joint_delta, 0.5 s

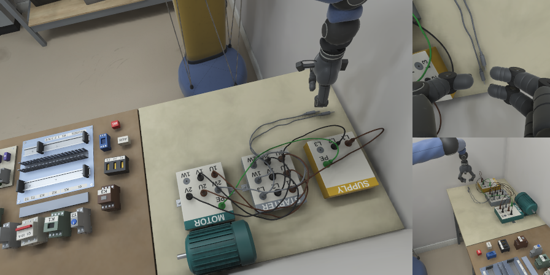R joints 97 4 -113 76 -64 8 9, 868 141 128, 10 7 -99, -90 43 -6, 23, tips 0 -23 159, 15 22 160, -15 21 160. Torso joints 809. Camera 1202 -289 846, -40 4 -92, 31 95 -9

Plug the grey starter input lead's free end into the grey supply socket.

R459427413383526577291501t500500501i500500500m500501500
